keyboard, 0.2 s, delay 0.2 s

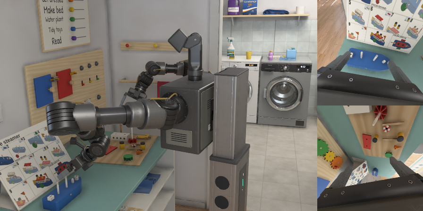R -181 556 1984, -45 80 -41, 89 41 -19, 110. L -395 646 1367, -72 64 27, 36 0 93, 110. Base. Camera 792, -1 26 97, 100 2 0

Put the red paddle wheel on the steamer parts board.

R> a1 f2 w5 i9 q10 l1
